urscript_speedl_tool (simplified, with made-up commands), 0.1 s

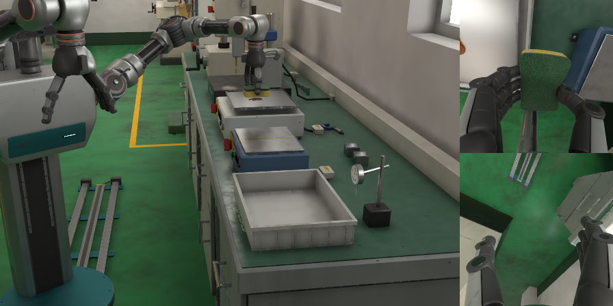R -344 333 1172, 0 100 0, 76 0 65, 126, tips 0 -75 145, 23 74 147, 0 74 147, -23 74 147. L 95 479 1990, 0 100 0, 18 0 -98, 46, tips 0 36 145, 23 -28 147, 0 -28 147, -23 -28 147. Base. Camera 696, 0 35 94, 100 0 0

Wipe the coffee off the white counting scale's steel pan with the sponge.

right: speedl(in_tool([0.000, 0.000, 0.000, 0.00, 0.00, 0.00]), a=5)
right: rq_move(0)
right: set_thumb([0.000, 0.000, 0.000])
right: set_index([0.000, 0.000, 0.000])
right: set_middle([0.000, 0.000, 0.000])
right: set_ring([0.000, 0.000, 0.000])
left: speedl(in_tool([0.000, 0.000, 0.000, 0.00, 0.00, 0.00]), a=5)
left: rq_move(192)
left: set_thumb([0.000, 0.000, 0.000])
left: set_index([0.000, 0.000, 0.000])
left: set_middle([0.000, 0.000, 0.000])
left: set_ring([0.000, 0.000, 0.000])
set_base([-0.202, 0.125, -0.10])
